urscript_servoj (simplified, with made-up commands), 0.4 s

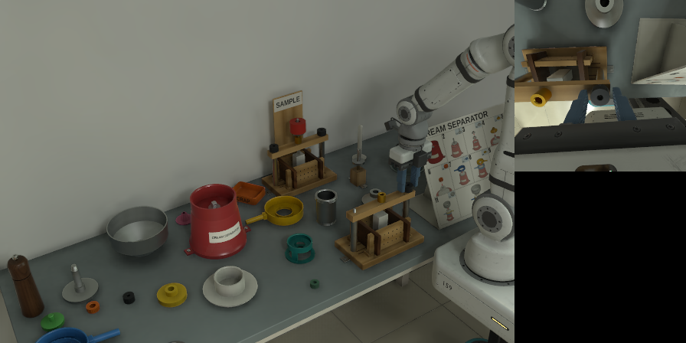R joints 85 -5 142 0 43 4, 84 -282 165, 0 -1 -100, -100 -2 0, 37. Torso joints 420. Base. Camera 1116 695 1065, -43 -74 -52, -84 53 -6
servoj([1.4881, -0.0923, 2.4786, 0.0062, 0.7490, 0.0615])
rq_move(168)
set_torso([0.420])
set_base([0.000, 0.000, 0.0000])

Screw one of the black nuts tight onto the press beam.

servoj([1.4860, -0.0914, 2.4769, 0.0029, 0.7521, -0.8500])
rq_move(178)
